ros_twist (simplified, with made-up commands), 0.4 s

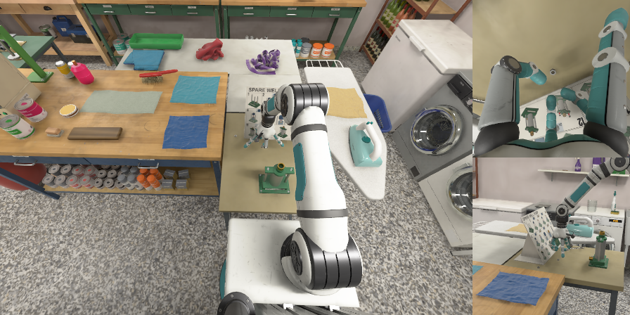R 682 57 61, 0 0 -100, 100 8 0, 34, tips 0 -26 130, 106 -34 136, 14 20 130, -14 20 130, -103 -34 137. Base. Camera 14 190 938, 54 2 -84, 3 -100 0

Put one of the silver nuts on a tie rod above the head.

twist: {linear: {x: 0.012, y: 0.004, z: -0.035}, angular: {x: 0.00, y: 0.02, z: 0.01}}
gripper: {position: 0.043}
thumb: {thumb_x: 0.000, thumb_y: -0.015, thumb_z: 0.010}
index: {index_x: 0.020, index_y: -0.005, index_z: -0.019}
middle: {middle_x: 0.008, middle_y: 0.013, middle_z: 0.008}
ring: {ring_x: -0.008, ring_y: 0.013, ring_z: 0.008}
little: {little_x: -0.021, little_y: -0.004, little_z: -0.015}
cmd_vel: {linear: {x: 0.000, y: 0.000}, angular: {z: 0.000}}
